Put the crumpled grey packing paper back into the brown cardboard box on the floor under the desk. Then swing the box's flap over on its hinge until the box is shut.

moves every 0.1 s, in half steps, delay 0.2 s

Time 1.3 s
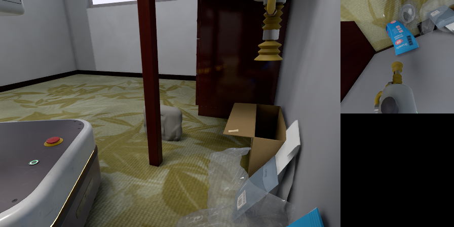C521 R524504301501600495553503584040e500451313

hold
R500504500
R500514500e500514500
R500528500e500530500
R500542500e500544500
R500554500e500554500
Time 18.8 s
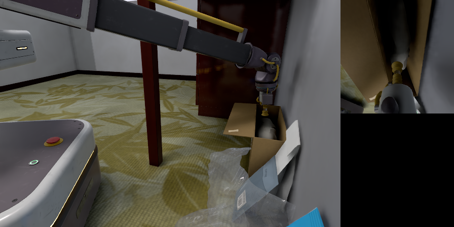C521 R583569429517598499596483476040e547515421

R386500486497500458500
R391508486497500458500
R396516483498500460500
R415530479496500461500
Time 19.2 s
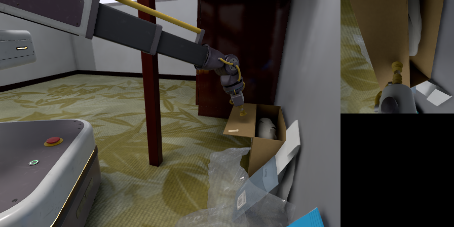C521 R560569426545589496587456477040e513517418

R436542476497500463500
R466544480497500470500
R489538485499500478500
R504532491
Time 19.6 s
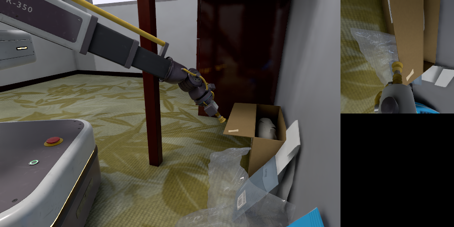C521 R544575421567574495571434478040e491529415

R512526493500500496500
R520520491499500498500
R526514490
R518508492
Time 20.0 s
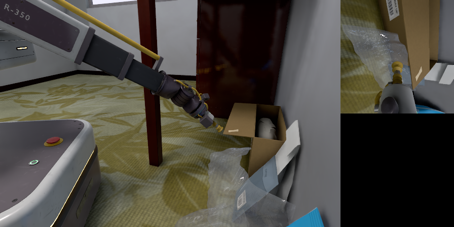C521 R545581420573569494566428479040e491536413

hold
R502498499
hold
hold
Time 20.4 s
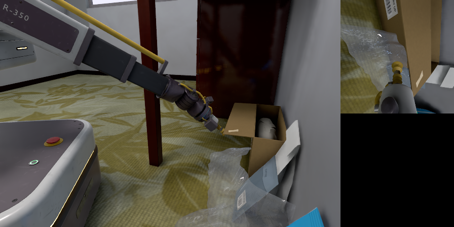C521 R548583418573568494566428479040e493537413

R510486494
R520472491
R518452492501500502500
R511440496
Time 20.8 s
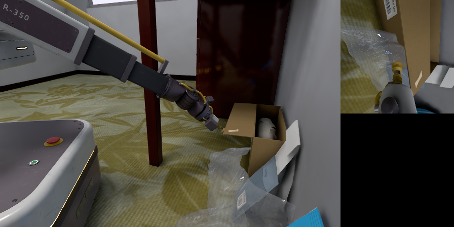C521 R549581418573568494566428479040e495534412

R513428495501500502500
R522428490499500503500
R538430486499500503500
R551438480
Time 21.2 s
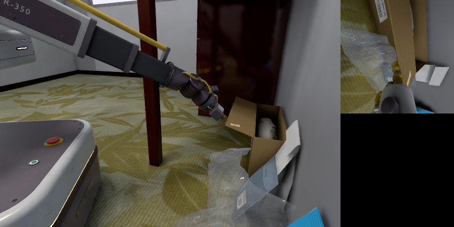C521 R553568416572569495567429478040e498522410

R561452475501500502500
R568468471
R575486469499500503500
R576504468499500503500
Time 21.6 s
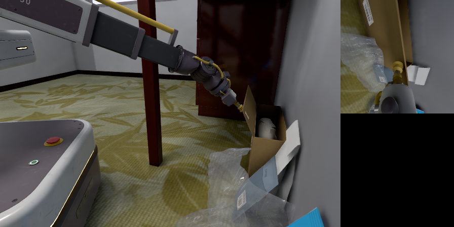C521 R563557412571571495568430478040e509513406

R573520470
R563534474501500502500
R550546479
R537548484499500503500
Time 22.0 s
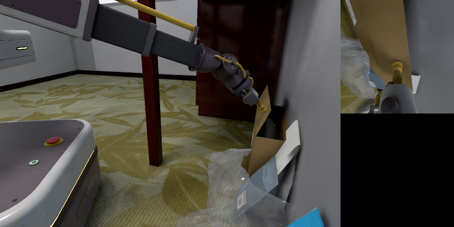C521 R578559406569572495569431478040e523516402

R525542491
R515536494
R508532498
R503526498501500502500
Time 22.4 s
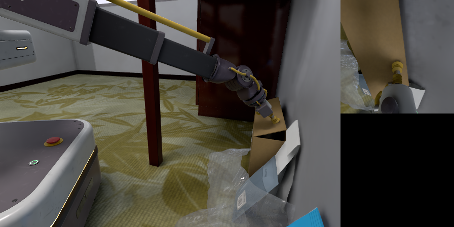C521 R585568403568573495570432479040e530524400

R502516499
hold
hold
hold
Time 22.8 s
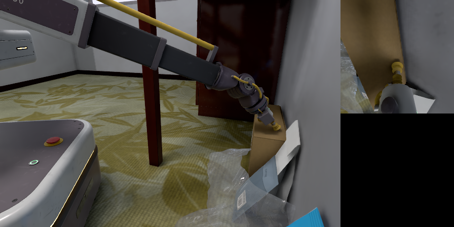C521 R586572403568573495571433478040e531527400

R491476500
R478450501
R455430505
R437428506
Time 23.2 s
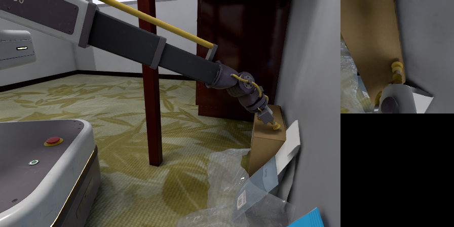C521 R584567403568573495571433478040e529523400

R421430506
R418436505
R430448505
R447462504
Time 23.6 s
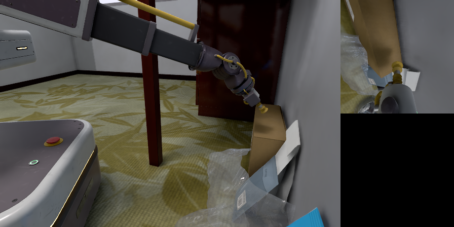C521 R569553404568573495571433478040e514510400

R473480501
R491492500
hold
hold
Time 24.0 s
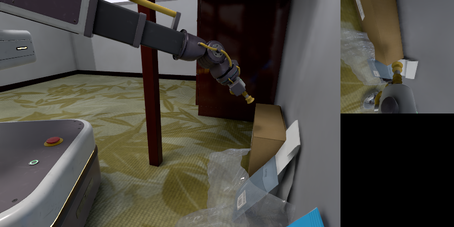C521 R562548404568573495571433478040e507505400

hold
hold
hold
hold
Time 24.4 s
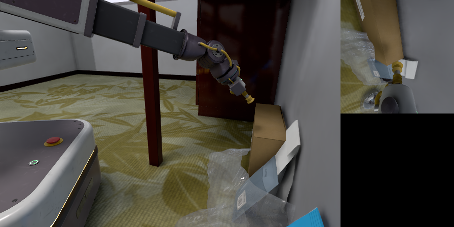C521 R562548405568573495571433478040e507505400

hold
hold
hold
hold
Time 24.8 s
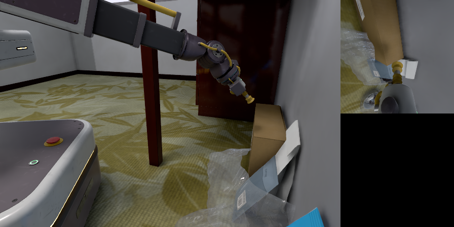C521 R562548405568573495571433478040e507505400

done
